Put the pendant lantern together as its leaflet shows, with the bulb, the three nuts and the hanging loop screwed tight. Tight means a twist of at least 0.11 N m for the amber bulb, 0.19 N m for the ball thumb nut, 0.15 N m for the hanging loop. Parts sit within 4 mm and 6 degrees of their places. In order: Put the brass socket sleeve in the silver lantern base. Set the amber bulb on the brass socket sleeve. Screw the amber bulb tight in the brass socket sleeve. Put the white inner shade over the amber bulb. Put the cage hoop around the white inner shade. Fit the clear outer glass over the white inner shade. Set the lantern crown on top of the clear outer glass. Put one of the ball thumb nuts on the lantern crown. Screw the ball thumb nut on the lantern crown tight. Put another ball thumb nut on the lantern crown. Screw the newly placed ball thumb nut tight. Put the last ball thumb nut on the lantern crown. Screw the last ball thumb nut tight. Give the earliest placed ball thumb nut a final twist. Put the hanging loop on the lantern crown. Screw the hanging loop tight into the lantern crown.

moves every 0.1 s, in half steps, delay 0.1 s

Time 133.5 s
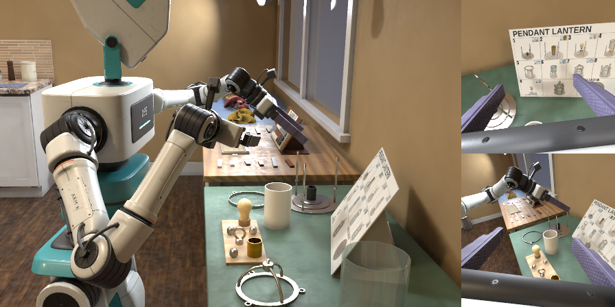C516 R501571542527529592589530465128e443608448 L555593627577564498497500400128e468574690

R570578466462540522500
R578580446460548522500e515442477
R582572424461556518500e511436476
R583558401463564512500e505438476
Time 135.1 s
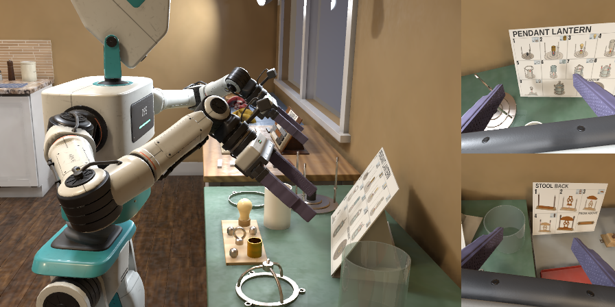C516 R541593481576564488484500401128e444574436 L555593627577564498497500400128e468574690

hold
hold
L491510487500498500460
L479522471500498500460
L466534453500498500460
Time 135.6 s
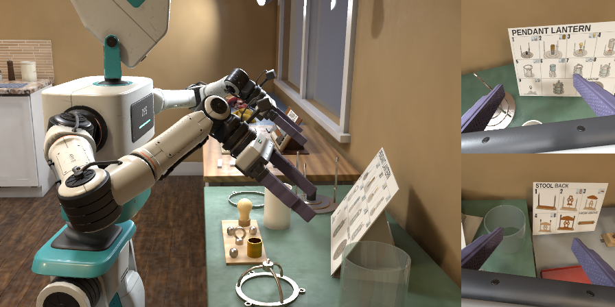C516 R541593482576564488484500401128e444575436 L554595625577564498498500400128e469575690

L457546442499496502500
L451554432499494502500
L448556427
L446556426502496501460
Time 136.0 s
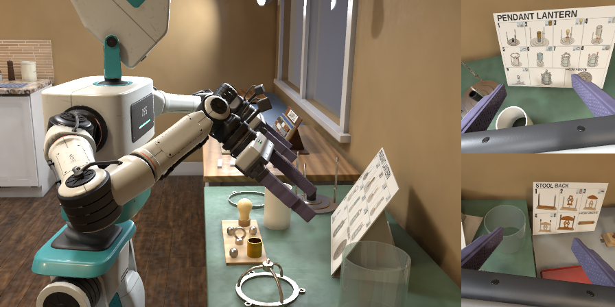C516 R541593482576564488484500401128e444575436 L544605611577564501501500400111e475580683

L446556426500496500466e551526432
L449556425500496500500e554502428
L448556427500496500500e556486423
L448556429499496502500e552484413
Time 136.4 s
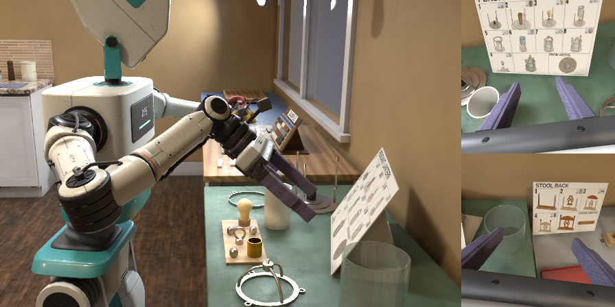C516 R541593482576564488484500401128e445575436 L532618595577564503504500400066e487585669

L449560431499496502500e546488405
L456572437499496502500e538488405
R500500500 L463582448499496502500e529490415
L475588466e518490430
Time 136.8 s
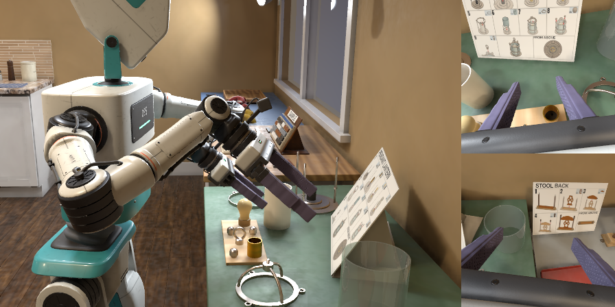C516 R541593482576564488484500401128e445575436 L521633580577564506508500400066e497582648

L485586481e511488447
L492566491e507488462
L497542497e503492476
L498522499e501494488
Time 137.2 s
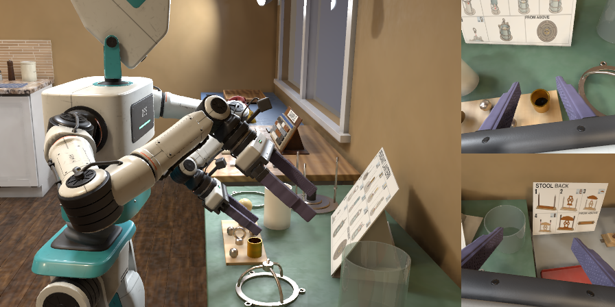C516 R541593482576564488484500401128e445575436 L519649576577564506508500400066e500580634

hold
hold
hold
L499514502e502494494
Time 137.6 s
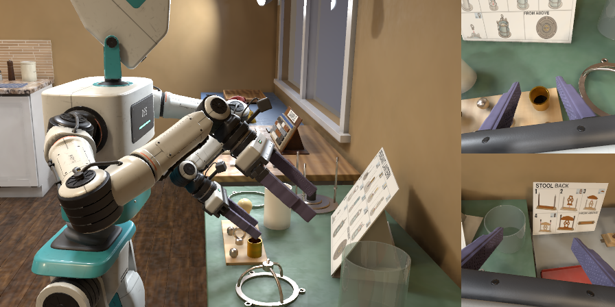C516 R541593482576564488484500401128e445575436 L518651576576564506508500400066e501579633

L501528504502500501500e503492484
L499536502e501502482
L500540500
L500536500
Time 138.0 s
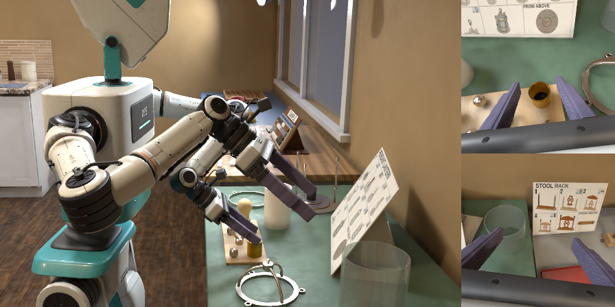C516 R541593482576564488484500401128e445575436 L518657577576564507508501400066e501579630

L500528500
L498516499
L498504499
hold
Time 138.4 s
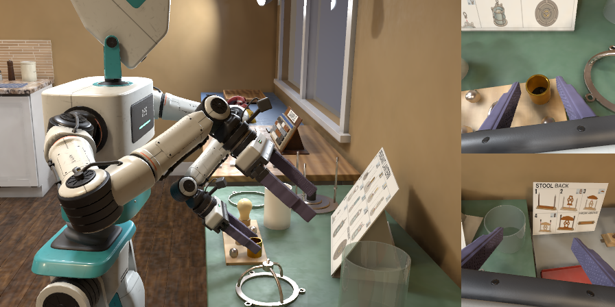C516 R541593482576564488484500401128e444575436 L518662577576564507508501400066e500583629

L502500501500500500469
L500500500
hold
hold
hold
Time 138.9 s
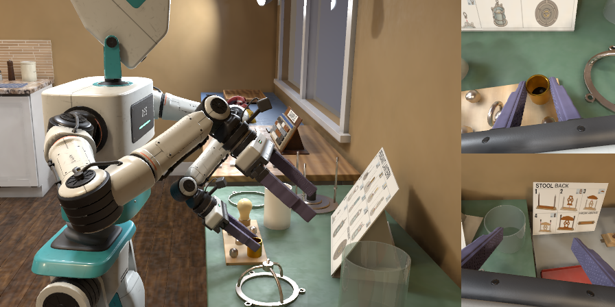C516 R541593482576564488484500401128e444575436 L518662577576564507508501400042e500583629

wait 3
L500482500
L501460502
L506434508
L510416517500500500500e505440535
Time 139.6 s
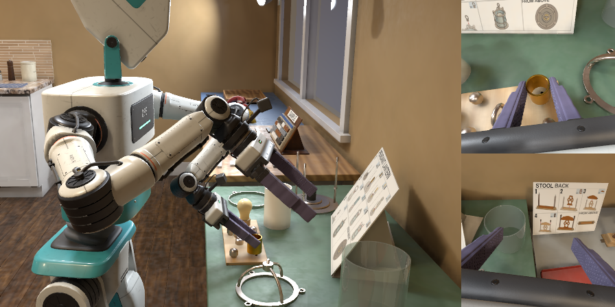C516 R541593482576564488484500401128e444575436 L518658577576565507508500400042e501580631

L520414537e498430556
Re500502500 L531422557e487428580
L537440573e476438597
L542456583e462450608
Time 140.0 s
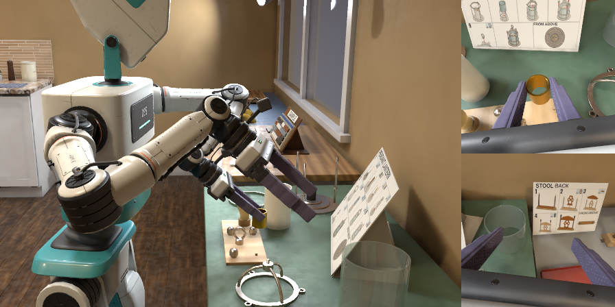C516 R541593482576564488484500401128e444575436 L523640585576565506508500400042e500566643

L547464589e449460610
L547466591e438468607
L547466591e428474604
L547468589e422482596
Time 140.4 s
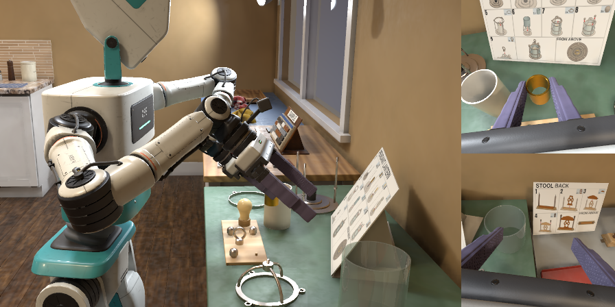C516 R541593482576564488484500401128e444575436 L533631604576565506508500400042e489556668

L547468589e419494585
L545468588502502499500e414514581
L547466591
L547468591
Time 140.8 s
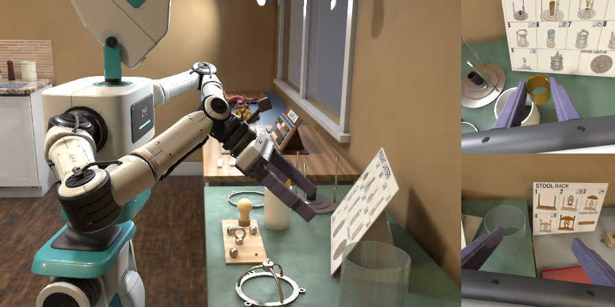C516 R541593482576564488484500401128e444575436 L543624624576565506507501400042e470556688

L547468589
L547468589
L547466591
L545466590
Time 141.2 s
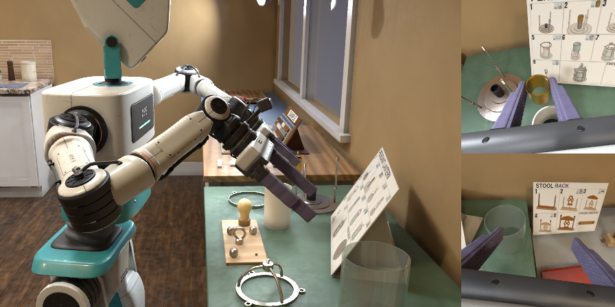C516 R541593482576564488484500401128e444575436 L554617644576565506507501400042e456559697

L545466590e472502511
L547468589e484498506
L547468589e493498502
L543472588e496496501
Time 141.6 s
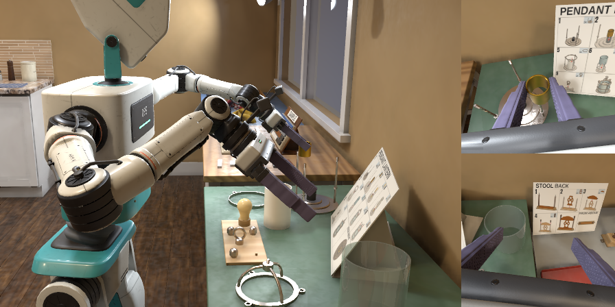C516 R541593482576564488484500401128e444574436 L564610664576565505507501400042e449560699

L540492578501502498500
L532518561
L519532537
L505532512
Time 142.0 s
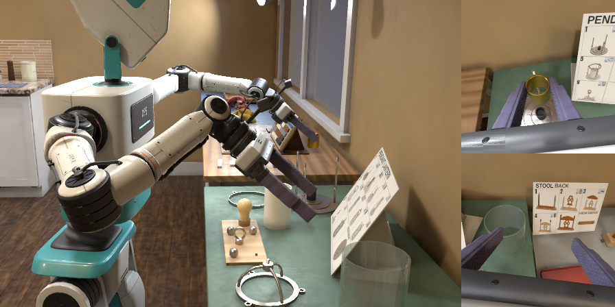C516 R541593482576564488484500401128e444575436 L573609681576564505506500400042e450560699

L500520500
hold
L499500498499500502500
hold
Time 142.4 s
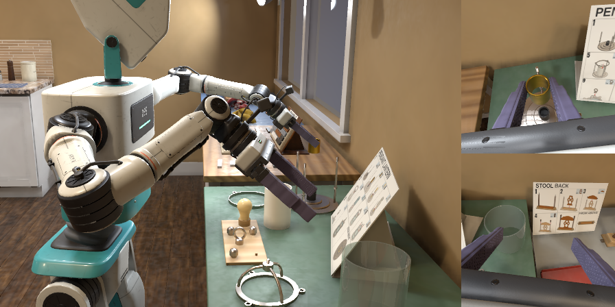C516 R541593482576564488484500401128e444575436 L574613683577564505506501400042e451560699

L500498500
L500502500
L500516500
L502538501
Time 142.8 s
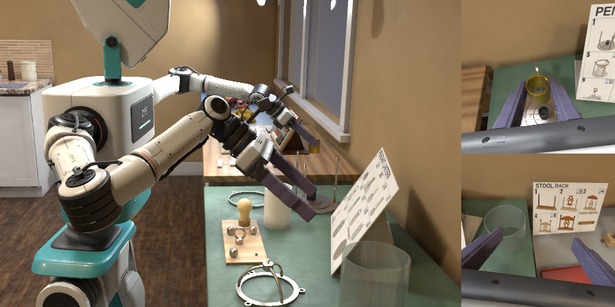C516 R541593482576564488484500401128e444575436 L574613683576565505506501400042e451560699

L501566502
L501586504
L501592504e516526496
L499588502
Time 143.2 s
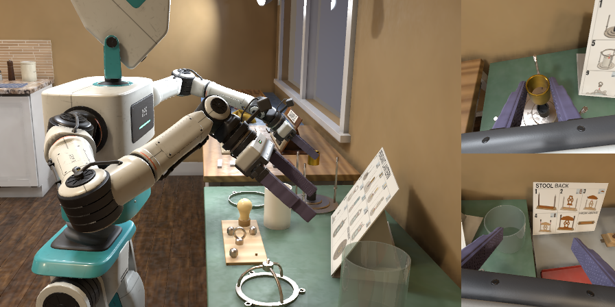C516 R541593482576564488484500401128e444575436 L575627683576565505506501400042e453563698

L498568499
L500540500501500498500
L498518499
hold
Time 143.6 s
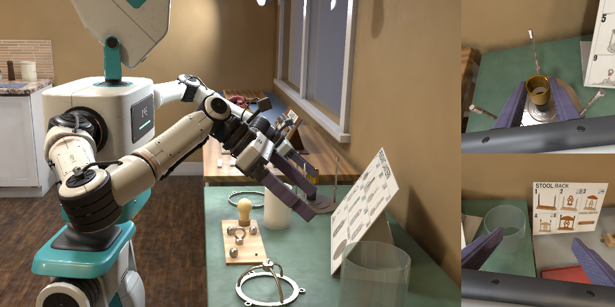C516 R541593482576564488484500401128e445575436 L575642683576564505506501400042e457567697

hold
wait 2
L500500500
L502504501
L502508501
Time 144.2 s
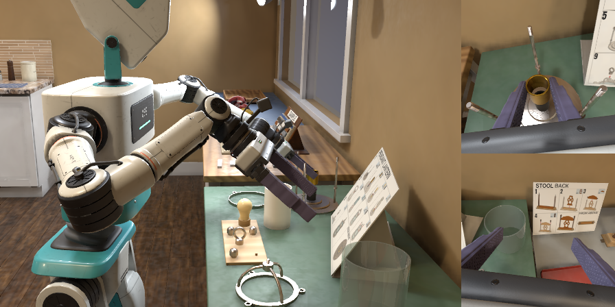C516 R541593482576564488484500401128e445575436 L574643683576564505506501400042e457568697

L499510502499500502500
L499510502
L500510500
L498512499
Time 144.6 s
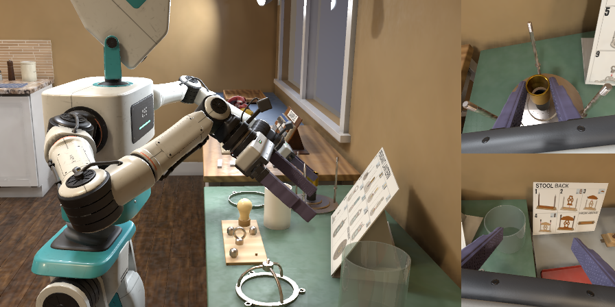C516 R541593482576564488484500401128e445575436 L575645684576565505506501400042e458568696

L500510500
L500510500
L500510500
L500510500
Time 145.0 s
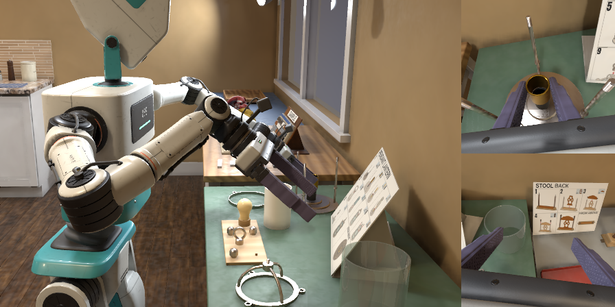C516 R541593482576564488484500401128e445575436 L575648684576565505506501400042e459569696

L501510498
L499510498
L498510499
L500510500
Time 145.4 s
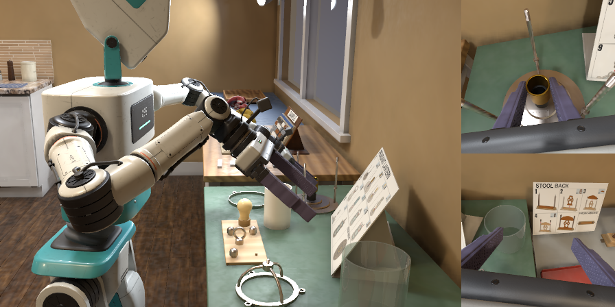C516 R541593482576564488484500401128e445575436 L575650684576565505506501400042e459570695

L500510500
L499510502
L499510502
L500510500
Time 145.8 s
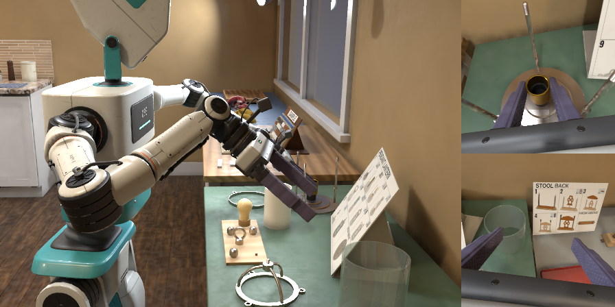C516 R541593482576564488484500401128e445575436 L575653684576565505506501400042e460571695

L501510498
L500510500
L500510500
L500510500
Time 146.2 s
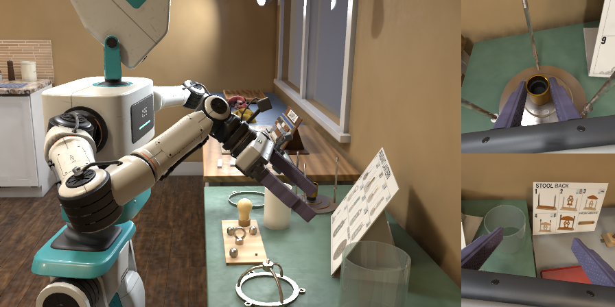C516 R541593482576564488484500401128e445575436 L575655684576565505506501400042e461573695

L500510500
L500510500
L500508500
L500508500
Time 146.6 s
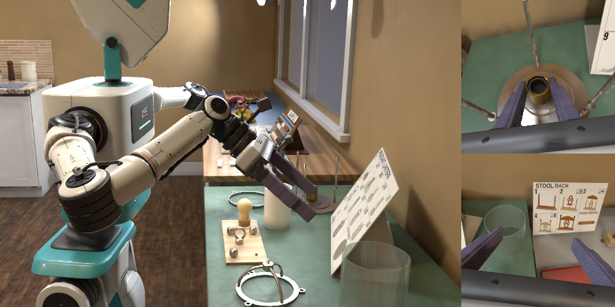C516 R541593482576564488484500401128e445575436 L575658684576565505506501400042e461574694

hold
hold
L500502500500500500513
hold
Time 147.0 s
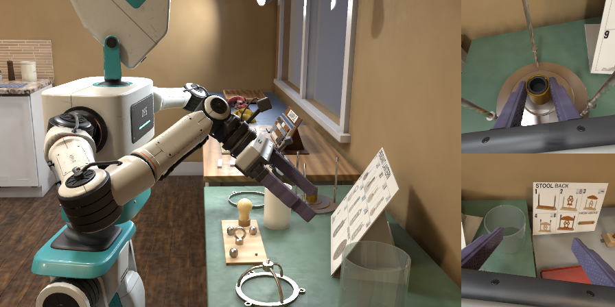C516 R541593482576564488484500401128e444575436 L575659684576565505506501400042e461575694

hold
hold
hold
hold
L500482500
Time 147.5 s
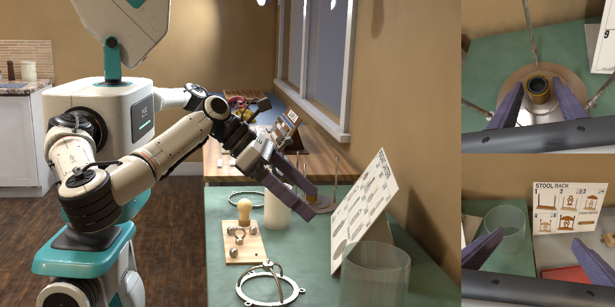C516 R541593482576564488484500401128e444575436 L575659684576565505506501400055e462575694

L500460500e490474507
L499434498e486464511
L499414496e477462514
Re500498500 L496404491e471466514
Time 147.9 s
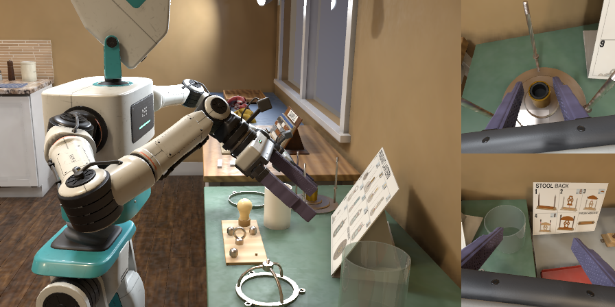C516 R541593482576564488484500401128e444575436 L575650683576565505506501400055e459570695

L493400481
L490402470500502500500
L488404461
L485410452500502500500
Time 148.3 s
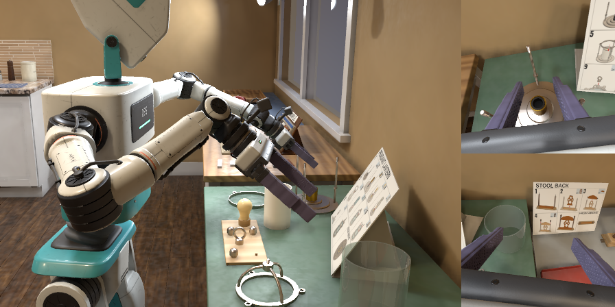C516 R541593482576564488484500401128e444574436 L573629679576565504505501400055e453564699

L482416441
L478424433500502500500
L476434424500504500500e506478495
L475444416498504499500
